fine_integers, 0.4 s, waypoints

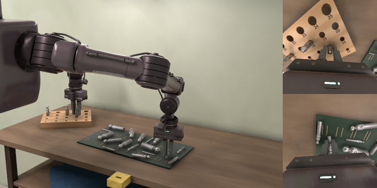R 466 -453 20, 0 0 -100, -17 99 0, 9. L 614 120 58, 0 0 -100, 1 -100 0, 21. Base. Camera -659 -928 586, 85 45 -25, 47 -88 2
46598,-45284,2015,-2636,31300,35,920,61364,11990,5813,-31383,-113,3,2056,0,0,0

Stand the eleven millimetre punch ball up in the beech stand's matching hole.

46526,-44707,5324,-3362,31040,389,0,61387,11999,8486,-31382,-118,13,2056,11,-12,-1
